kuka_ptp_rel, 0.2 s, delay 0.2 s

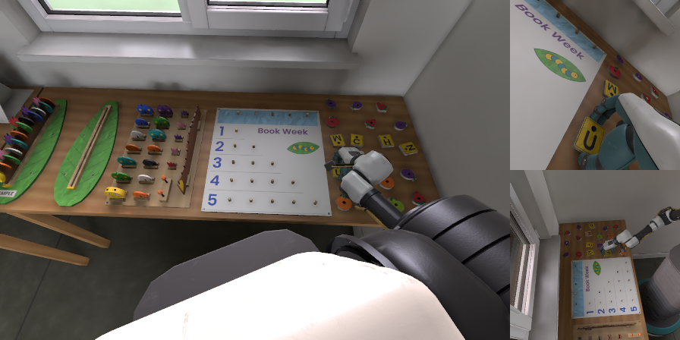R joints -24 37 101 8 -44 44, 330 -449 776, 0 -1 -100, 92 -40 0, 53, tips 15 13 124, 24 81 125, 6 81 125, -10 40 66, -22 39 60. Torso joints 412. Base. Camera 55 -29 1497, 46 -18 -87, -36 -93 0

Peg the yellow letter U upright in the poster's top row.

PTP_REL {A1 0.00, A2 0.03, A3 -0.04, A4 0.06, A5 0.04, A6 -0.01}
GRIP(35.6)
SET_thumb({thumb_x 0.2, thumb_y 1.9, thumb_z 0.0})
SET_index({index_x 0.1, index_y 0.6, index_z 0.1})
SET_middle({middle_x 0.0, middle_y 0.6, middle_z 0.2})
SET_little({little_x -1.0, little_y 0.0, little_z -0.6})
